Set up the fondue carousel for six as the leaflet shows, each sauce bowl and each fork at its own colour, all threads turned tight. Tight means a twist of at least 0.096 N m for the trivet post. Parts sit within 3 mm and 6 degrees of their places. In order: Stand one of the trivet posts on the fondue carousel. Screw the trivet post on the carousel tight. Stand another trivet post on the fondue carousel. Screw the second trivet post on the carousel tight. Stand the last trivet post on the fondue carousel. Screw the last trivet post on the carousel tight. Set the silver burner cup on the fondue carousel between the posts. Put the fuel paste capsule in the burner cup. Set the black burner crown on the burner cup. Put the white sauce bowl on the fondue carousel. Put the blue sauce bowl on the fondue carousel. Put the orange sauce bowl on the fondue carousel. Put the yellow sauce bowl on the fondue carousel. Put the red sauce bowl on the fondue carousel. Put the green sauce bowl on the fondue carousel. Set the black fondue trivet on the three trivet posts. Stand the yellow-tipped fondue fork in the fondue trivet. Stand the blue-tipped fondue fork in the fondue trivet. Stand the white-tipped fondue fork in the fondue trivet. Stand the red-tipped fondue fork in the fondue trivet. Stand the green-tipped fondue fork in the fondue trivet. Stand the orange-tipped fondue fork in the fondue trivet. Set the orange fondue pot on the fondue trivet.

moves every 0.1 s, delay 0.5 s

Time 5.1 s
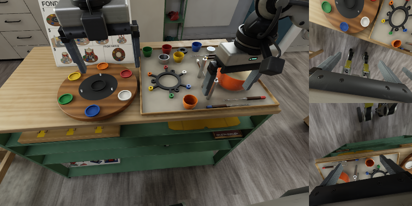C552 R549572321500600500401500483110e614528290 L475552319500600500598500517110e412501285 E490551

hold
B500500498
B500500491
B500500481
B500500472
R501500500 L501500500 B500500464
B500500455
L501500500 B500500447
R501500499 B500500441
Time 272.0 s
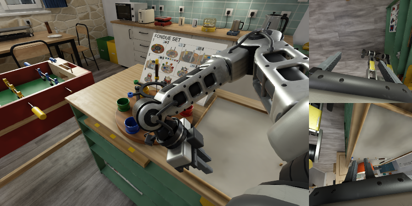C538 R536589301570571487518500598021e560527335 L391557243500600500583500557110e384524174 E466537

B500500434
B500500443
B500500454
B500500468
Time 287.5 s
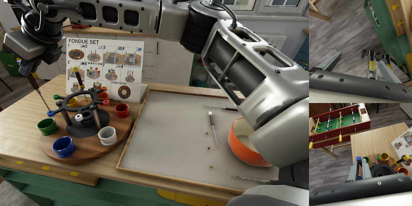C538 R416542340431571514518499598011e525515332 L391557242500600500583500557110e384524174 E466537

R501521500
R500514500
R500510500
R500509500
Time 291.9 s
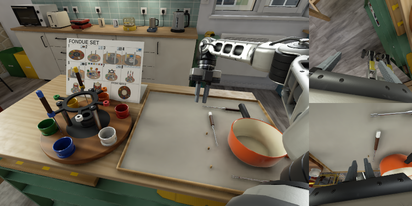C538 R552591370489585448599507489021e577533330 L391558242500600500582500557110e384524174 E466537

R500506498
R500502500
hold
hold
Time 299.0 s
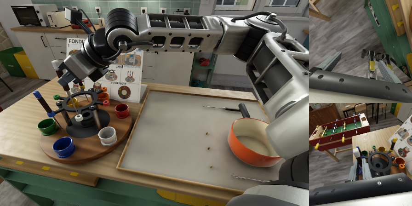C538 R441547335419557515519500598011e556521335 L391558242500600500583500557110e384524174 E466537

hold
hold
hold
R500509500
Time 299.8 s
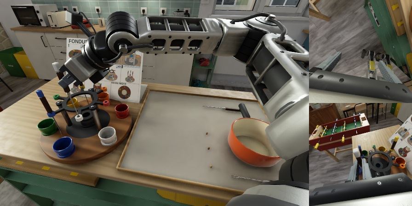C538 R441547335419557515519500598011e556521335 L391558242500600500583500557110e384524174 E466537

R500529500e500512501
R500521500e500511501
R501514500
R501510500
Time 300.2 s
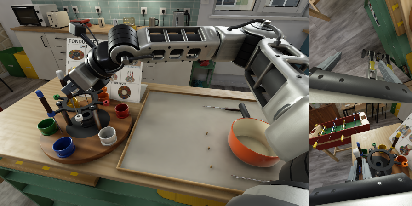C538 R440556335419557515519500598011e556526336 L391558242500600500583500557110e384524174 E466537

R500509500
hold
R500501500
hold
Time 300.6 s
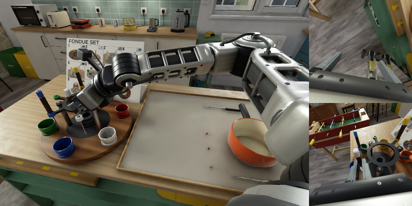C538 R440568335419557515519500598011e556532336 L391559243500600500582500557110e384524174 E466537

hold
hold
R500500500500500500510
hold
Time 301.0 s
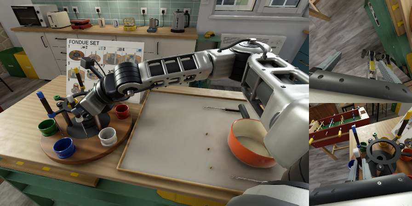C538 R441571335419557515519500598011e556533336 L391559242500600500582500557110e384525174 E466537

hold
hold
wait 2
Re501504500
Re499513499
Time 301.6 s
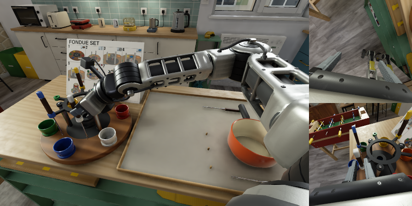C538 R441571335419557515519500598021e556533336 L391559242500600500582500557110e384524174 E466537

Re501520499
Re500524498
Re500523498
Re498521497
Re498519497
hold
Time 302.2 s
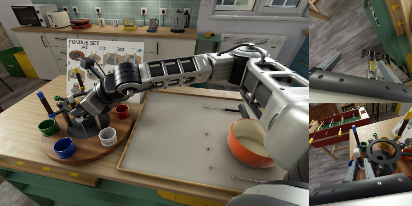C538 R441571335420557515519500598021e556538336 L391559242500600500583500556110e384524174 E466537

hold
hold
R508495499
R518490501499501500500
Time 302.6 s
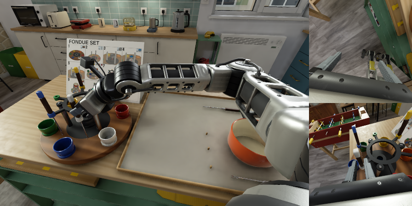C538 R441571335419557515519500598021e556547335 L391558243500600500583500557110e384524174 E466537

R528492511494506501500
R536499522487511502500
R544504529482514503500
R550506532480517504500
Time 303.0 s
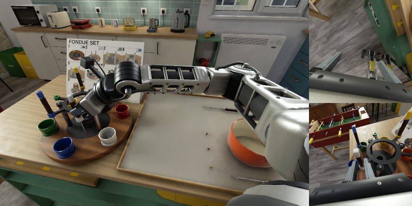C538 R442570335419557515519500598021e557547335 L391559242500600500582500557110e384524174 E466537

R554507529479519504500
R557507524478519504500
R559507517478518504500
R560508512478518504500
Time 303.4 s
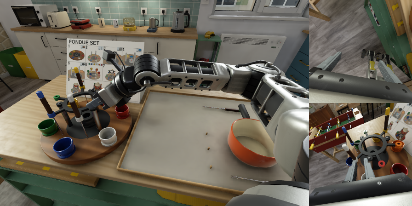C538 R457569343420558517532517593021e573545331 L391559242500600500582500557110e384524174 E466537

R560508506478518504500
R561507500479518504500
R560507494478519504500
R558507490477520504500e526476455
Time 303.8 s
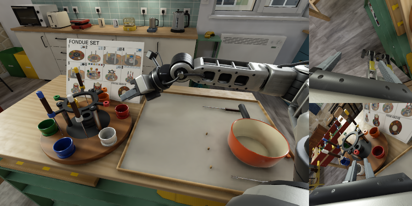C538 R482572354422559520554547570021e593540319 L391558242500600500582500557110e384524174 E466537

R554506487475521504500e520479456
R551505484474521505500e515482458
R551507480473522505500e512483456
R551505478473523505500
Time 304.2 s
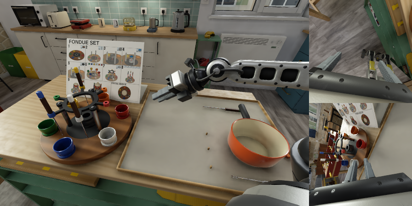C538 R508575354424561523565568534021e608528301 L391558242500600500582500557110e384524174 E466537

R552506474473522505500
R552506471473522505500
R553506469474522505500
R552506467475521504500e495485459
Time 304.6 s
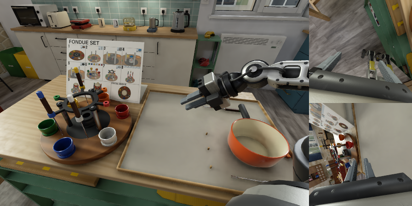C538 R531578347427564523562577485021e616520282 L391559243500600500583500557110e384524174 E466537

R551505465475520504500e493486464
R550505463476519504500
R550506462477519504500
R548506462477518504500
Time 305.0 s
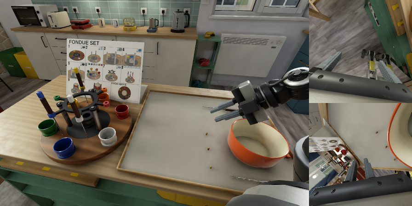C538 R554580335429567522543565437021e616512262 L391559242500600500582500557110e384524174 E466537

R544505463479516504500e486469504
R540504465482514503500e485464517
R536507468483513502500e490475522
R533514470483513503500e496487528
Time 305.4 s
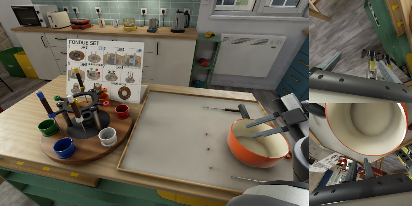C538 R576582319431570519515540409021e613506247 L391559243500600500583500557110e384525174 E466537

R526525477487511503500e503499536
R516537486493505501500e511514532
R505539494e513521520
R496529499
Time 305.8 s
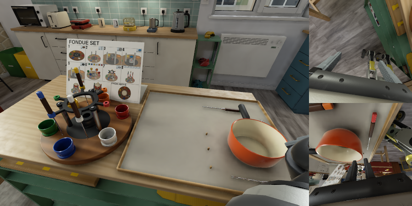C538 R594584304431571515491513401021e607494251 L391559242500600500582500557110e384525174 E466537

R493516501
hold
R499501500
hold
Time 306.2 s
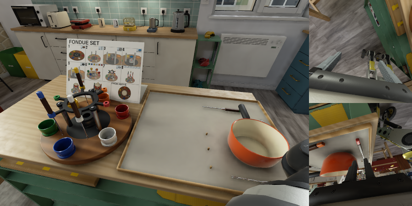C538 R601599297430570513481500402021e610498263 L391559242500600500583500557110e384524174 E466537

hold
hold
hold
hold
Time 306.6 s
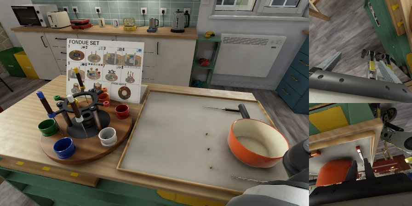C538 R599601297431571513482500402021e612500264 L391559242500600500582500557110e384524174 E466537

R494507500
R488513501500499500500
R484516502
R485515502
R487512501
R491509501
hold
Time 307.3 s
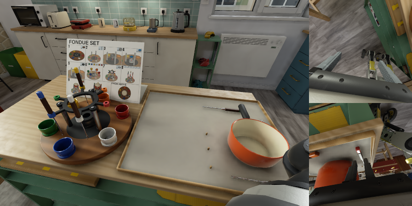C538 R597604298431571513482500402021e612502265 L391559243500600500583500557110e384524174 E466537

R499501501
R500500500
R500500500500500500479
hold
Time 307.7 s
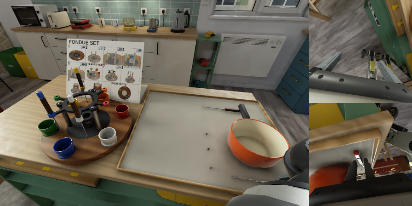C538 R591610298430571512482500402021e614505267 L391559242500600500583500557110e384524174 E466537

hold
hold
hold
hold
R500491500
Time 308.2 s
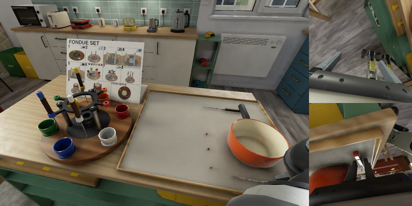C538 R591610298431571513482500402011e614505267 L391559242500600500583500557110e384524174 E466537

R500479500
R500465499
R500454500
R501446503
R501445510501499501500
R504459528507493498500
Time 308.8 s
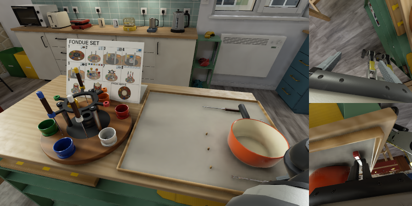C538 R591607298431571513482500402011e612501266 L391559242500600500582500557110e384524174 E466537

R507476545513486495500
R506486556517481493500
R502489558520479492500
R494489552522478491500
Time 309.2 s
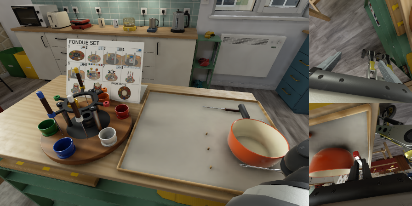C538 R591587299431571512483500402011e603486261 L391559242500600500582500557110e384524174 E466537

R486489544523477490500
R476488533524477490500
R466487521523476490500
R457487507523476490500
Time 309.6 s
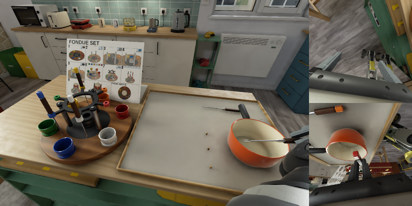C538 R593576322435575512510524403011e604488267 L391559242500600500583500556110e384524174 E466537

R451487495522478491500
R452489487518481493500
R457491484514485494500e500501476
R468494486510489496500e507511478
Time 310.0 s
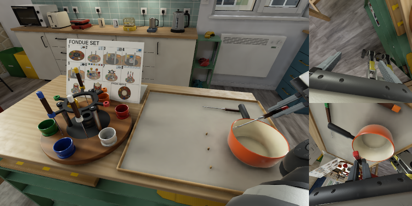C538 R583571337442580516547549427011e604488268 L391559242500600500582500557110e384524174 E466537

R480496490507493498500e509515483
R490498495e506510491
hold
hold
